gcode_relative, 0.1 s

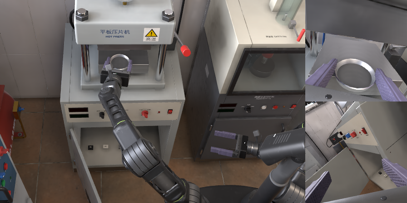R 413 -27 644, 34 93 -15, 88 -37 -31, 110. L 652 409 927, 94 -18 -29, -19 -98 0, 81. Camera -437 462 2164, 58 -12 -81, -8 -99 8

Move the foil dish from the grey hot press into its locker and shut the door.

T2 G91 G1 X-23.2 Y3.6 Z-2.9 A0.0 B0.0 C0.0 S80.2
